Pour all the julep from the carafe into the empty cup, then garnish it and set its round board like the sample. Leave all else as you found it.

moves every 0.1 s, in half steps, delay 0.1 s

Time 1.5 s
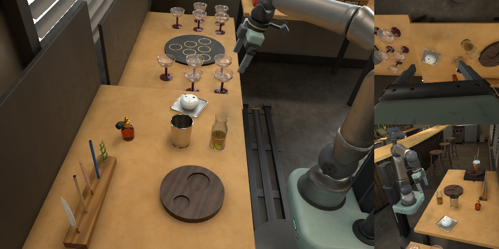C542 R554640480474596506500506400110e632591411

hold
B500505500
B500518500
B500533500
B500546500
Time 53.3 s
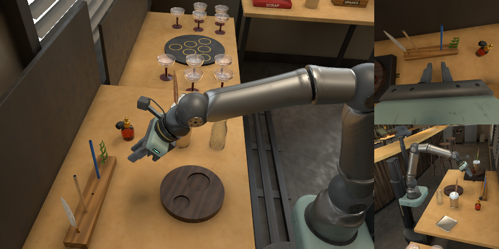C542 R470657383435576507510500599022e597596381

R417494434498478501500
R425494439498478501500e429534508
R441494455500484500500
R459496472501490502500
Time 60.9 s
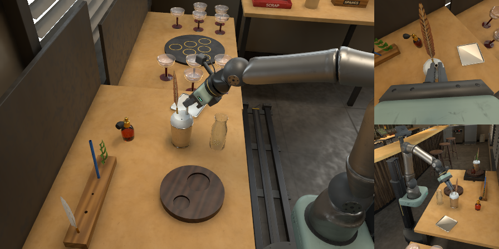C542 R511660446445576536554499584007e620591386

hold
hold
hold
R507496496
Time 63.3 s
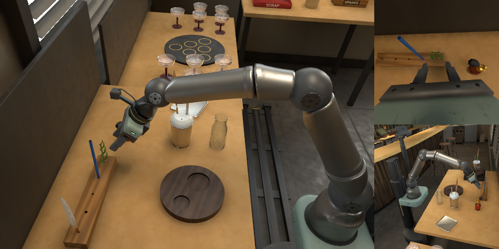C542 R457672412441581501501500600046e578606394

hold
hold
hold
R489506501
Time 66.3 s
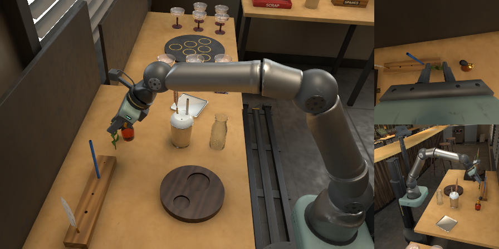C542 R462656416441580511519500598030e586601388

R591456527500532500500
R590458530501532497500
R590460535501532497500
R592460538500532500500
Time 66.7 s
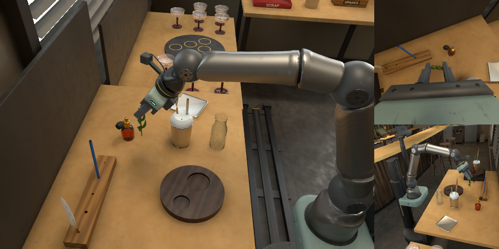C542 R482646422446580525542500591030e603594384

R590464542500532500500
R585472546501532497500
R572492559501530497500
R556512563500526500500
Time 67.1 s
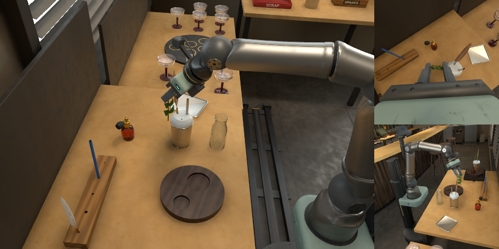C542 R501639432453580537562500578030e616592384

R531526544500516500500
R512528518
R502520503
R501508502
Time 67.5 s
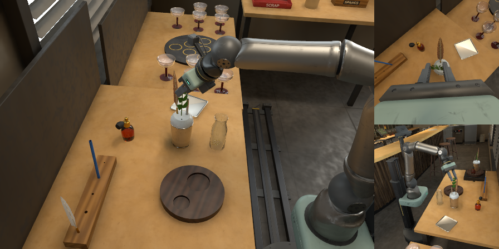C542 R507644440457580541570500572030e617591384

hold
hold
R502506499
R503512498
R502514499
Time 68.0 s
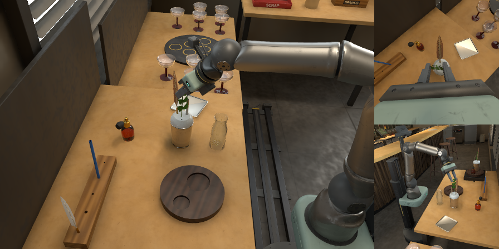C542 R507646440457580541570500572030e617591385

R500516500
R500520500
R500522500500502500500
R500520500
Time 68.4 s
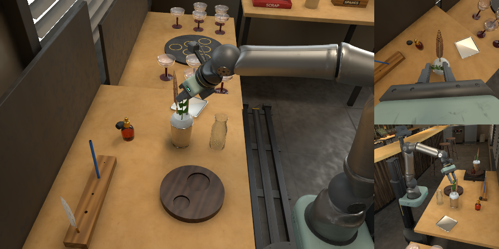C542 R508650440457580542570500572030e617591385

R500516500
R500510500
hold
R500502500
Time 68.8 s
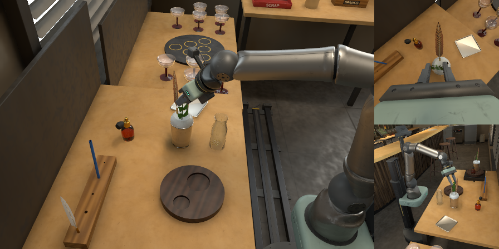C542 R507653440457580542570500571030e616591385

hold
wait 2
R500500500500500500516
hold
hold
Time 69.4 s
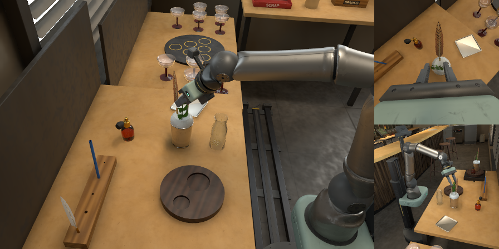C542 R507653440457580542570500571046e616591385

hold
R506496494
R518488483
R528494473504502503516
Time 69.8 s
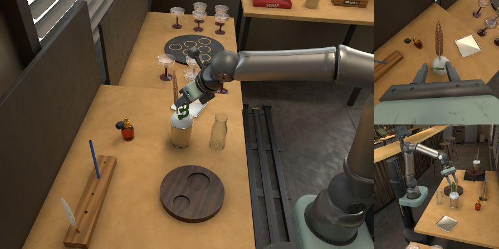C542 R509652438458580542570500571046e619591384

R533514468508506507500
R527526474516510512530
R511520487520514516500
R499532498524516519509
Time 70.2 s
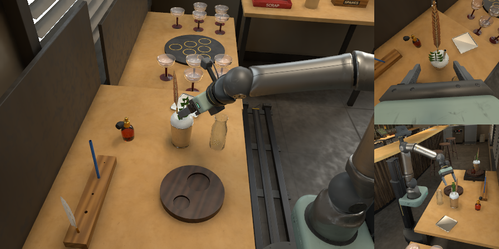C542 R514655433454571553575499566084e627591383

R497566504524516519500
R498588505521514518508
R500590504521512518500
R499574503518510515504
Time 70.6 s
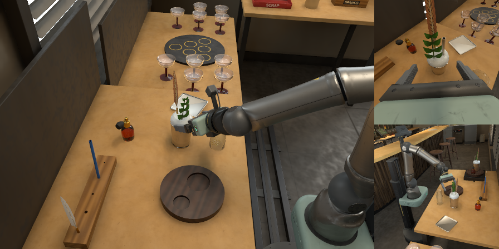C542 R514672434453554569582498557102e617591382

R498552501511508512500
R498530501507506508500
hold
hold
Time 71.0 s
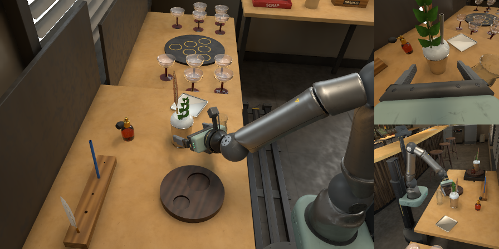C542 R514680434453547574584500554106e610593382

hold
hold
R493506516500500500496
R484514532500500500490
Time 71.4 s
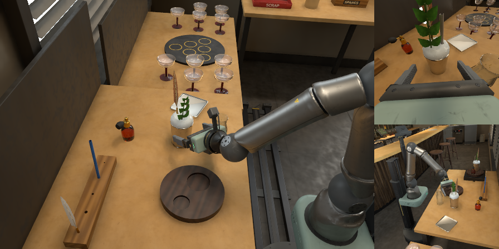C542 R513680435453547574584500554104e609593382

R474522544
R470524549500500500497
R472522545
R479516532
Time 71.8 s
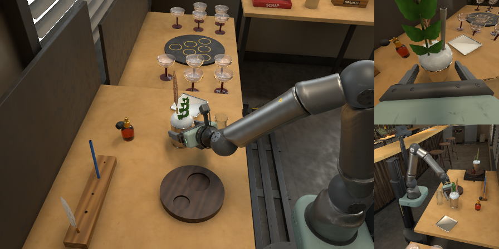C542 R507685445453547574584500554093e599596385

R491508517
hold
hold
R499498498500498500474
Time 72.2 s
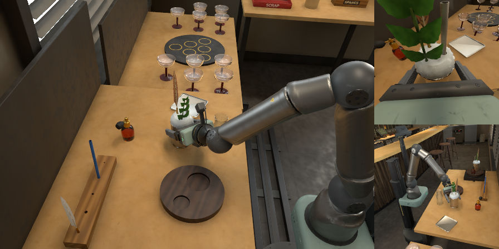C542 R506686447453547574584500554093e597596385

hold
R500500500
hold
hold
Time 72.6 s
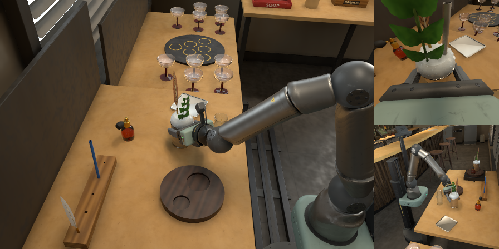C542 R506686447452547574584500554073e597596385

R500500500500500500493
hold
hold
R500482500
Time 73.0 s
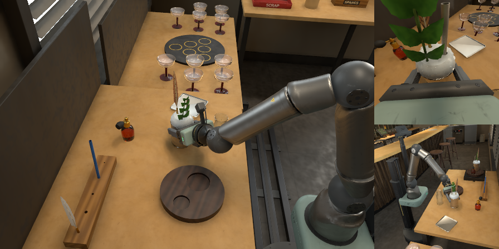C542 R506686447452547574584500554073e597596385

R498464497500498500500
R496454480501488502500
R493456463501476502500
R494468453500468500500
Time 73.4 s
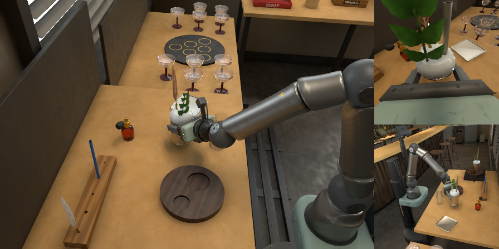C542 R505678443445547569578500562073e606594384

R497480449500464500500
R501484449500462500500
R507480450500462500500
R512478452501464502500
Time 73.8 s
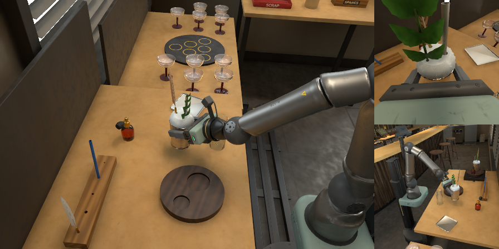C542 R505674432428547551558500582073e617591384

R516478455501466502500
R513484465500474500500
R507490480500484500500
R503492485502488499500
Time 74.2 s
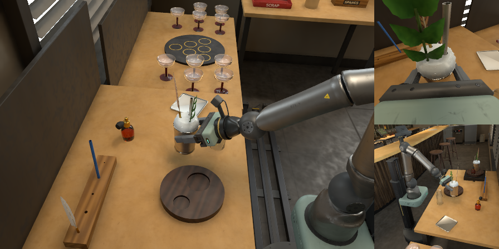C542 R508670424419547536541500591073e626591383

R506492485502488499500
R506490485500488500500
R506490485500488500500e522502520
R507490484501488502500e528502535
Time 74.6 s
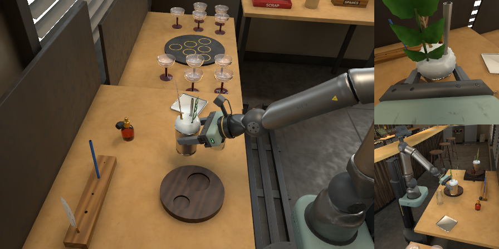C542 R509669421417547529533499594073e630591384

R507490480500484500500e532504546
R508490477500482500500e533506548
R508490477500484500500e532508546
R510488476500482500500
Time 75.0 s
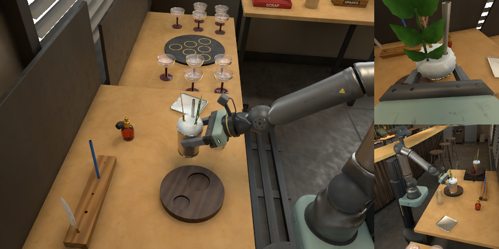C542 R511667416414547519521499598073e638592394

R514482467500474500500
R519482460500466500500
R522488458498462501500
R523496460498462501500
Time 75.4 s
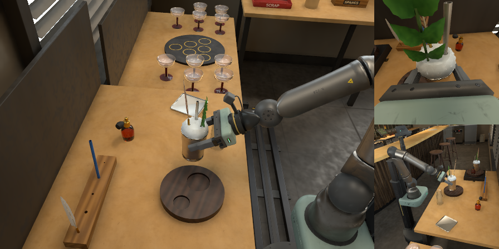C542 R514664408412547498497500600073e648597411

R526506465500464500500
R529516470500464500500
R530526476500462500500
R528534480500464500500e508550576
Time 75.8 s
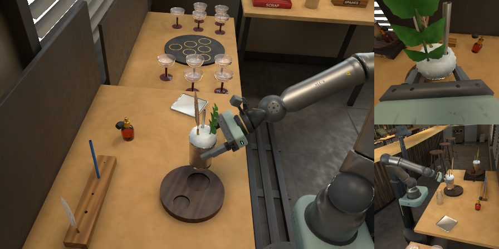C542 R520667401416547473470500595073e653608431

R516540475500466500500e488542564
R502540471500472500500e468534554
R486532476500484500500e459518534
R479520482500494500500e460504515
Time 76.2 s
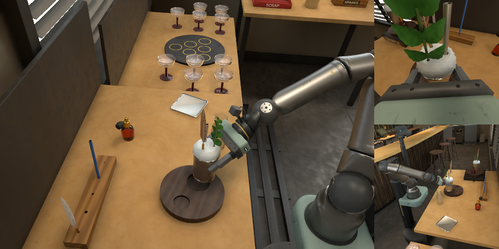C542 R521676396423547457451500587073e648615443

R485508490e477498504
Re493498499
hold
hold
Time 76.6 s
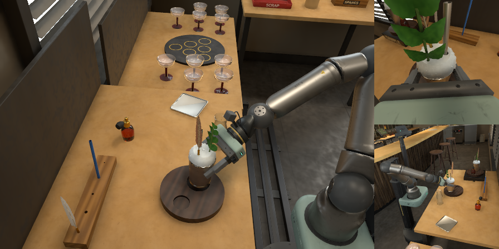C542 R519677395423547456451500587073e645615443

R498506501
R498514501
R498518501
R500516500
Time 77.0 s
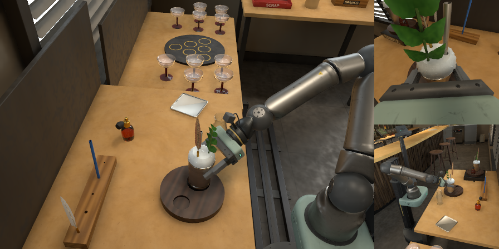C542 R519680395423547456451500587073e643617445

R500514500
R500508500
hold
hold
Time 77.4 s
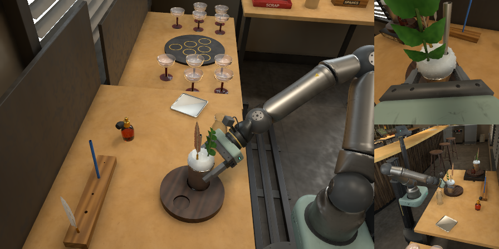C542 R519682395423547457451500587073e642618447

hold
R500500500500500500520
hold
hold
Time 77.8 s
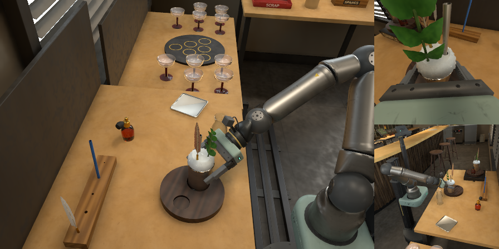C542 R518682395423547457451500587093e642618447

hold
R509498504e513494490
R523490512e533488477
R542476522498500501500e561480462
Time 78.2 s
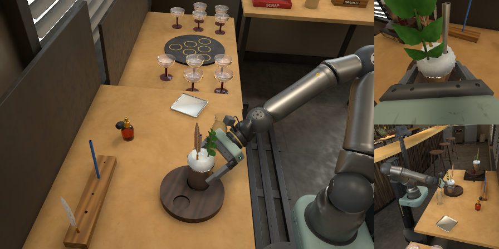C542 R521681396423547457451500587093e645617445

R560462533497500502500e585476443
R556444531490498506497
R531428515475496509500
R511418503466496512500
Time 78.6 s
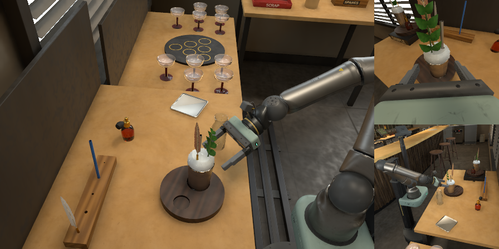C542 R531669401422540452450506586090e662615436

R502416499464496513500e529548539
R501418497465496515496
R499418498465496515500
R499416498464498513497e508550544
